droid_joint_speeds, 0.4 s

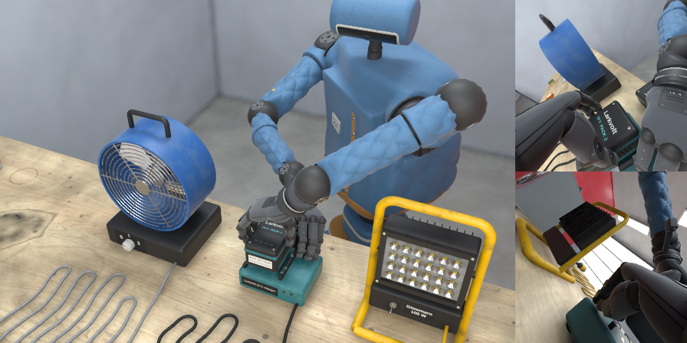R joints 76 -17 -88 74 -159 17 -146, 409 376 66, 28 64 -71, -3 75 66, 0, tips 14 48 121, 24 52 125, 6 54 126, -13 48 121. L joints -12 136 0 104 -10 36 121, 498 352 134, -5 -4 -100, -71 70 1, 70, tips 17 -4 124, 28 -91 125, 6 -91 125, -17 -91 121. Torso joints 307. Camera 778 1162 943, -24 -77 -60, -95 32 -3

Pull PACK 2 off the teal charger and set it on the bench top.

[0.10, 0.05, 0.02, 0.14, 0.06, 0.10, 0.03, 1.00, 0.000, 0.000, 0.000, 0.000, 0.000, 0.000, 0.000, 0.000, 0.000, 0.000, 0.000, 0.000, -0.11, 0.06, 0.07, -0.09, 0.04, -0.03, 0.05, 0.42, 0.000, 0.000, 0.000, 0.000, 0.000, 0.000, 0.000, 0.000, 0.000, 0.000, 0.000, 0.000, 0.000]
